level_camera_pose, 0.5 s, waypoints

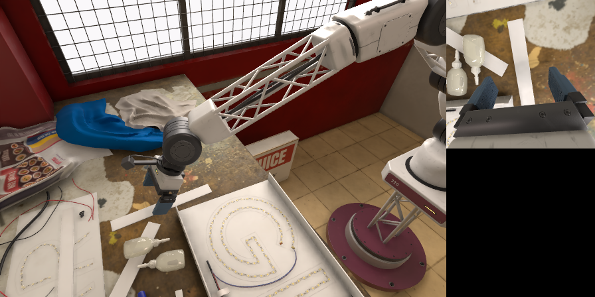R -185 558 409, -45 86 -23, -45 0 89, 94. Camera 622, 0 68 73, 100 0 0
R454640352455586477455500589094

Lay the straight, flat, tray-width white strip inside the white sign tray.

R453648353455586477455500589053
